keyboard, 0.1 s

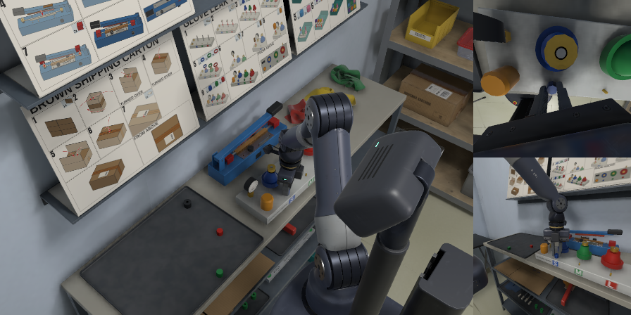R 171 1212 1055, 0 100 0, 34 0 94, 20. Base. Camera 2114, 0 71 70, 100 0 0

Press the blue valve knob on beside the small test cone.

> f3 x9
